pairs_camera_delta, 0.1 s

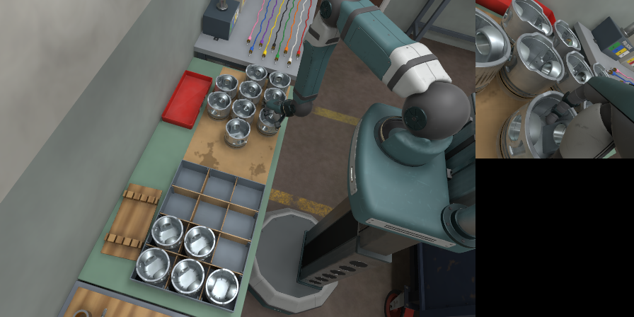R 140 -161 1263, -5 49 87, -50 -77 40, 73, tips 15 2 124, 21 69 125, 4 112 124. Base. Camera 1069, 12 -49 -86

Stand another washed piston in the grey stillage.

position x=+0 y=+0 z=+0 rotation rx=+0.0 ry=+0.1 rz=+0.0 grip=-35 thumb thumb_x=+1 thumb_y=+27 thumb_z=-1 index index_x=-1 index_y=-16 index_z=-4 middle middle_x=+0 middle_y=-12 middle_z=+2
